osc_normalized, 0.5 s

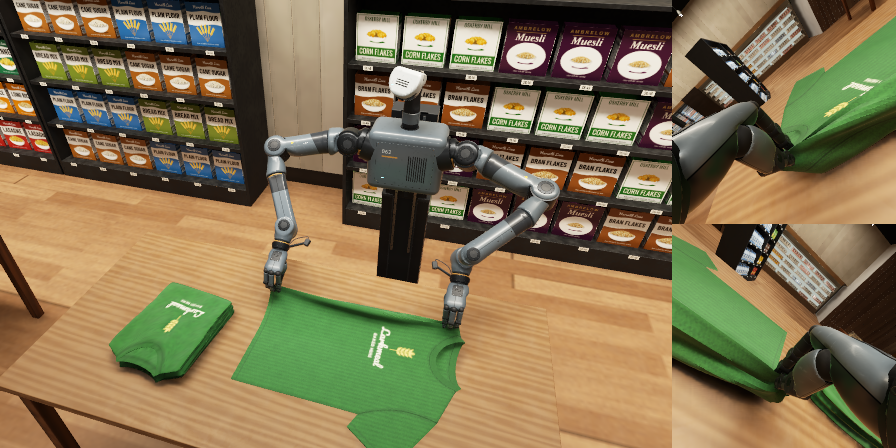R 558 -360 93, 25 -1 -97, 97 -1 25, 0, tips 15 37 124, 24 49 125, 6 50 125, -13 48 121. L 559 241 94, 25 0 -97, -97 1 -25, 0, tips 17 -35 124, 24 -52 126, 6 -51 126, -13 -49 121. Base. Camera 1628 168 1253, -77 -22 -60, -28 96 0

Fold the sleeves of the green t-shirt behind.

[-0.087, 0.000, -0.105, -0.001, -0.040, 0.001, 0.99, 0.000, 0.000, 0.000, 0.000, 0.000, 0.000, 0.000, 0.000, 0.000, 0.000, 0.000, 0.000, -0.086, -0.055, -0.093, -0.011, -0.052, -0.024, 1.00, 0.000, 0.000, 0.000, 0.000, 0.000, 0.000, 0.000, 0.000, 0.000, 0.000, 0.000, 0.000, 0.000, 0.000, 0.000]
